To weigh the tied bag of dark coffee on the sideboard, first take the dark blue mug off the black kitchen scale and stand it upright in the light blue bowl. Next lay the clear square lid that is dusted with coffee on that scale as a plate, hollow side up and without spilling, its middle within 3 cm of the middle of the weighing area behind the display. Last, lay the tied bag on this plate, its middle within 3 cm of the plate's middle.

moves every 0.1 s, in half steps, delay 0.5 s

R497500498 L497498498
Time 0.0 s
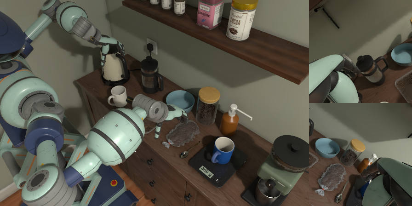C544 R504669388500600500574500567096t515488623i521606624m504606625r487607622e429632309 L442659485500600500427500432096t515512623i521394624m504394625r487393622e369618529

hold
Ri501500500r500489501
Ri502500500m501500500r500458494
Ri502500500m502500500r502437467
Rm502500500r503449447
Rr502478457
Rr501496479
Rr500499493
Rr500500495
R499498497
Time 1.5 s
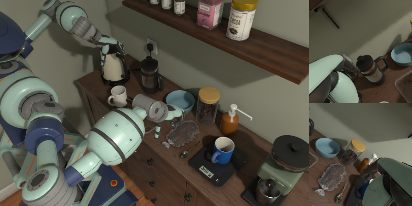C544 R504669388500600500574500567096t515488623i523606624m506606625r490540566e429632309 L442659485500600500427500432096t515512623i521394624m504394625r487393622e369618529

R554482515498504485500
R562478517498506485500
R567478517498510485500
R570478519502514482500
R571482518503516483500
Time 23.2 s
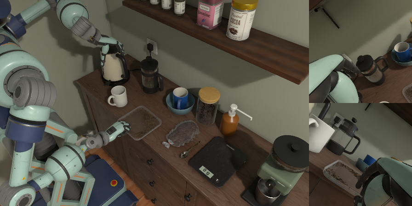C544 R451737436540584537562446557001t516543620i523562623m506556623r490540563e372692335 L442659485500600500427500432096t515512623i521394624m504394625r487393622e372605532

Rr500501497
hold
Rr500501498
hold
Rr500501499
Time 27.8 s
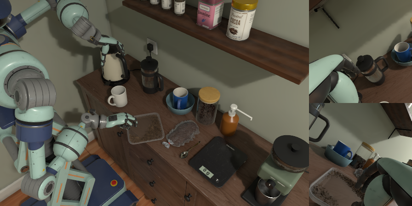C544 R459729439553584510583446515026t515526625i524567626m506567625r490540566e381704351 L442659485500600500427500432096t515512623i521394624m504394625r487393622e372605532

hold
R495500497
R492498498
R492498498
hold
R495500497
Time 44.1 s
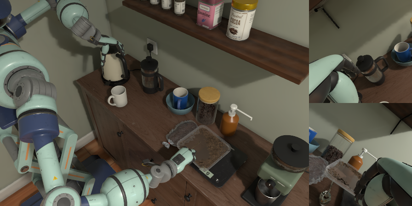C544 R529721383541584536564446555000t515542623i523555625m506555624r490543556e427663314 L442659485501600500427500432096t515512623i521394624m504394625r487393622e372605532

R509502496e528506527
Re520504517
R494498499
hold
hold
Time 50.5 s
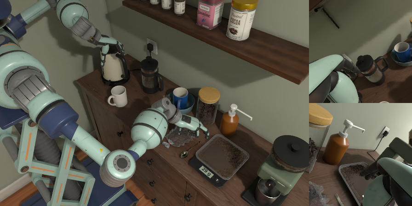C544 R530715416514599499595486471096t515488623i524606624m506606625r490540566e460669349 L442659485500600500427500432096t515512623i521394624m504394625r487393622e372605532

R485502524503520507500
R491500515500512504500
R494500506499506502500
hold
hold
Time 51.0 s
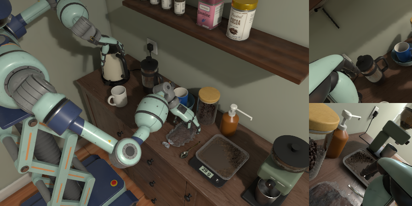C544 R524716429502600500580498440096t515488623i524606624m506606626r490540566e462679370 L442659485500600500427500432096t515512623i521394624m504394625r487393622e372605532

hold
hold
hold
Rt500497499i500504498m500502499r500500501
Rt499489495i499513493m499508495r499502515
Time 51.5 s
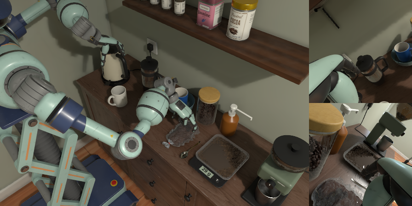C544 R523717431500600500577500436096t515488623i524606624m506606626r490540566e462680374 L442659485500600500427500432096t515512623i521394624m504394625r487393622e372605532

Rt499482489i498519488m498514490r497525542
Rt501481486i498520486m498515489r497561546
Rt503486488i498514487m499515488r498587520
Rt501493493m499511492
Rt499497497
Rt499499499i500501499r501509494
R497500498t500501501i500498502m500498502r501498502
R497512498502502501500t500505505i500494505m500494505r500493506
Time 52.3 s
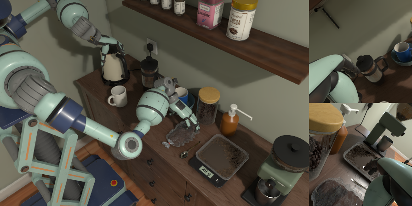C544 R523717431500600500577500436096t516466609i521627611m504624613r487597617e462679374 L442659485500600500427500432096t515512623i521394624m504394625r487393622e372605532

R498524496t500508507i500491507m500491507r500489509
R496532495500504500500t500511508i500489508m500489508r500489508e498504522
R496534495t500510507i500489508m500490508r500495504
R495534497501502498500t500508504i500496503m500495503r500495503
R495534497t500505503i500496503m500497502
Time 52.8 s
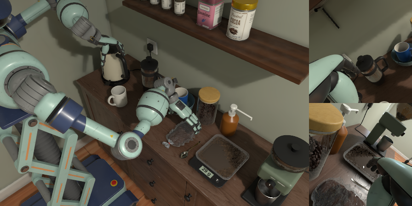C544 R523718431500600500576500435096t515465608i521628609m504628611r488627608e461680374 L442659485500600500427500432096t515512623i521394624m504394625r487393622e372605532

R497530498500502500500i500496502m500497501
R497530498t500493496i500500501m500499501
R498528499t500496497i501500500
R498524496t500501500
R498512496t500512505i500493503m500497501
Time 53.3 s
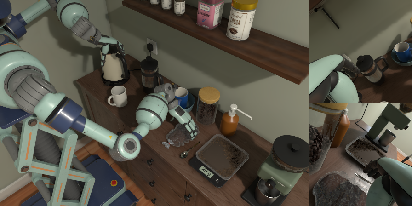C544 R522727431500600500575500434096t515479618i521616618m504616620r488615617e459682374 L442659485500600500427500432096t515512623i521394624m504394625r487393622e372605532

R497502498t499500500i499500500m500501500
Rt499500500i500501500m500501500
Rt500504502i500498501m500498501r500497502
Rt500499500i500499501m500498501r500499501
Rt501501501i500496503m500495503r500497502
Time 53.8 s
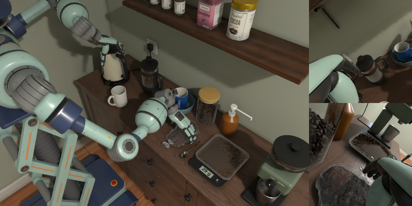C544 R522734431500600500574500433096t515480618i521613620m504614621r488615617e458684375 L442659485500600500427500432096t515512623i521394624m504394625r487393622e372605532

Rt500503502i500494503m500493503r500494503
Rt500508504i500491504m500490503r500491503
Rt500510504i500489502m500489501r500489502
Rt500511503i499489501m501489501r500490501
Rt500512503i499490501m501489501r500490500
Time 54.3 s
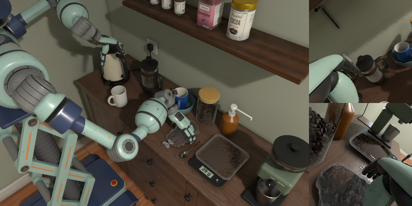C544 R522734431500600500574500433096t515481619i521611622m504612622r488613618e458684375 L442659485500600500427500432096t515512623i521394624m504394625r487393622e372605532

Rt500499500i499490501m501489501r500490500
Ri499488501m501487500r500489500
Ri499487500m501488500r500494500
Ri499495500m501489500r500495500
Ri499495500m501495500r500497500
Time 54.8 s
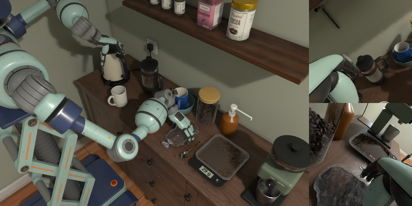C544 R522734431500600500574500433095t515490623i522598625m503600625r488596621e458684375 L442659485500600500427500432096t515512623i521394624m504394625r487393622e372605532

Rt500506502i499498500m501500500
Rt500523506i499489500m501495499r500498500
Rt501538507i499480499m501490499
Rt501548504i499475498m501487498
Rt501545501i499475496m501486498r500497500
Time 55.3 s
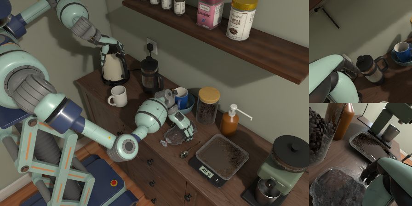C544 R522734431500600500574500433094t515482621i522590625m503591626r488586621e458684375 L442659485500600500427500432096t515512623i521394624m504394625r487393622e372605532

Rt501540498i499478496m500488498r500492500
Rt502536495i499480496m500489498r500490500
Rt502532494i499481496m500490498r500490500
Rt502530494i500482496m500491499r500494500
Rt501526494i500482496m500491499r501494499
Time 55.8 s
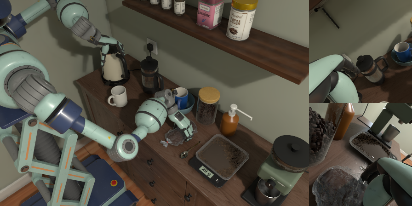C544 R522734431500600500574500433060t515505627i521578625m504583625r488587621e458684375 L442659485500600500427500432096t515512623i521394624m504394625r487393622e372605532

R499496497t500524493i500481496m500487499r501496499
R499484497t500519494i500480497m500485499r501497500
R497470498t499510497i500486499m500489500
R497456498t499507499i500490499
R498446496t499508499i500493499m500494499
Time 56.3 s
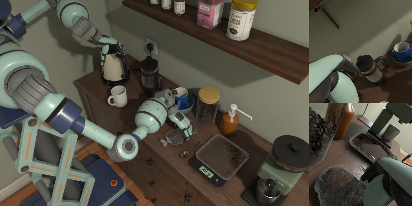C544 R522734431500600500574500433040t517517626i521570624m504574624r487582622e458684375 L442659485500600500427500432096t515512623i521394624m504394625r487393622e372605532

R497442498t500509500
R497442498t500510500i500494499m500495499e521480520
R499452497t500510500e519480519
R499468497t500511500i500494499
R497484498t500511500i500494499
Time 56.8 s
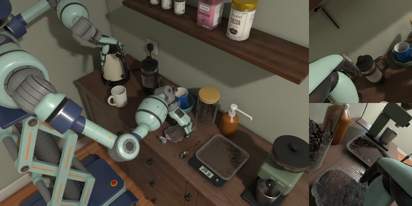C544 R522726431500600500574500433044t515508625i521566626m505569626r488579622e459682375 L442659485500600500427500432096t515512623i521394624m504394625r487393622e372605532

Rt500511500
Ri500494499
Rm499495498
Rt501511500
Ri500494498
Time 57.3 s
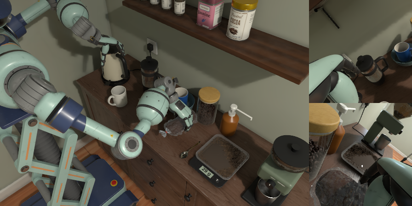C544 R522716431500600500574500433050t515504624i521567627m505570627r488579622e462679374 L442659485500600500427500432096t515512623i521394624m504394625r487393622e372605532

R498496496
R502494489500496500500m500495499
R506494478500490500500
R511492462500484500500
R519488450502478501500
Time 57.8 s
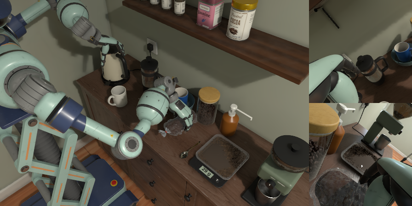C544 R522716431500600500574500433051t515502624i521567626m504570626r488579622e462679374 L442659485500600500427500432096t515512623i521394624m504394625r487393622e372605532

R529488445502472501500
R540490442501468498500
R550492449501468498500
R559496454500468500500
R563498459500468500500
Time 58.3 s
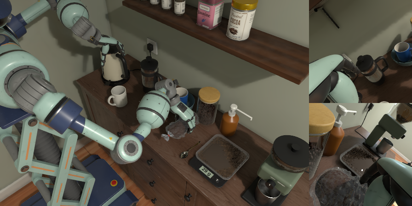C544 R525714424500600500582500443052t515502624i521567626m504571627r488579622e462676365 L442659485500600500427500432096t515512623i521394624m504394625r487393622e372605532

R563498461501468498500e514476499
R566498461501466498500
R566498458501466498500
R563498461501468498500
R560498464501470498500
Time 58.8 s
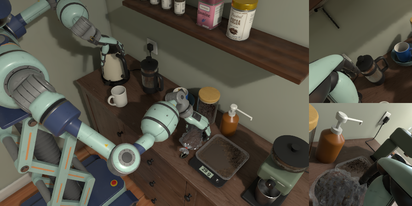C544 R540713411499600500596501470052t515502624i521567626m504570627r488579622e463667351 L442659485500600500427500432096t515512623i521394624m504394625r487393622e372605532

R548508471501474498500r499500500
R531518479500482500500
R512524488
R500522496501498498500
R495514497
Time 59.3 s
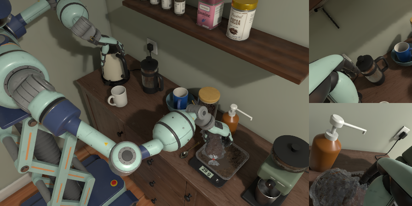C544 R561713400500600500600500504052t515502624i521567626m504570627r488579622e465661350 L442659485500600500427500432096t515512623i521394624m504394625r487393622e372605532

hold
R495498497
hold
hold
hold
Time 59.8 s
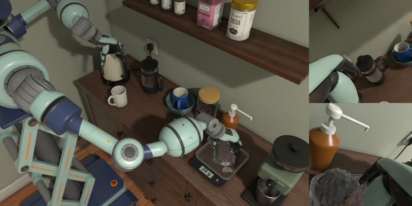C544 R564719399499600501599500510052t515502624i521567626m504570627r487580622e466662353 L442659485500600500427500432096t515512623i521394624m504394625r487393622e372605532

hold
R494496494
hold
hold
hold
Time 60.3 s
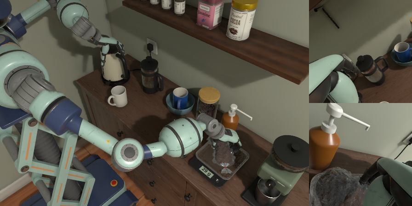C544 R564719399500600501599500510052t515502624i521567626m504570627r487580622e466663353 L442659485500600500427500432096t515512623i521394624m504394625r487393622e372605532

hold
hold
hold
hold
hold
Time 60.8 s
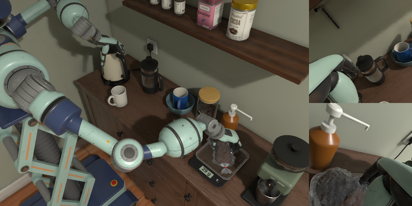C544 R564719399500600501599500510052t515502624i521567626m504570627r487580622e466662353 L442659485500600500427500432096t515512623i521394624m504394625r487393622e372605532

hold
R495512497
R495526497
R495528497
R497524498
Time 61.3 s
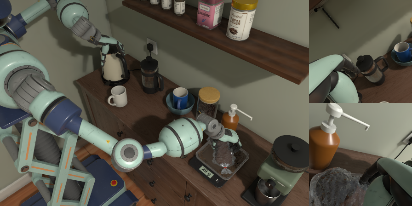C544 R564719399500600501599500510052t516502624i521568626m504570627r487580622e466662353 L442659485500600500427500432096t515512623i521394624m504394625r487393622e372605532

R495520497
R495516497i500494499
R496508495t499505501i500506501m500506500r500507500
R495502497t499492499i500527500m500520500r500521500
Rt500484497i500538496m500533498r500524499
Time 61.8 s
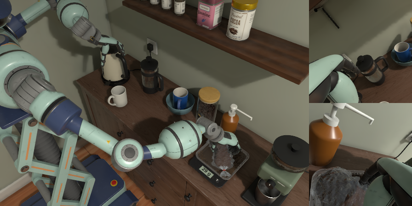C544 R564725399499600501599501510052t516502624i521568626m504570627r487580622e466665355 L442659485500600500427500432096t515512623i521394624m504394625r487393622e372605532

Rt500485496i500533493m500527497r500519497
Rt500488497i500518495m500525494r500512497
Rt500496499i500505498m500511497
Rt500501500m500503499
hold
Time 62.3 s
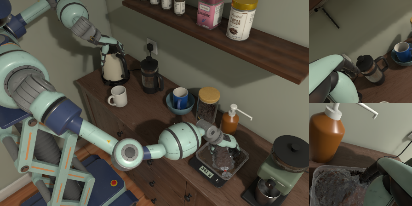C544 R564728399500600501599500510085t515492623i521593627m504591627r487599622e465666356 L442659485500600500427500432096t515512623i521394624m504394625r487393622e372605532

hold
hold
hold
hold
R495488497t500496498i500503498m500503498r500503498
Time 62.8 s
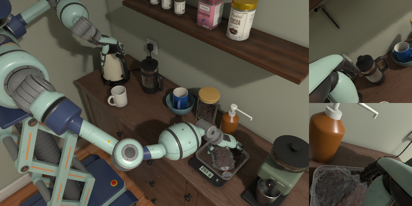C544 R564728399500600501599500510096t515484621i521610622m504611623r487611619e465666356 L442659485500600500427500432096t515512623i521394624m504394625r487393622e372605532

R495478497t500493497i500506496m500506496r500507496
R496470495
R496466495
R496452495
R494438494
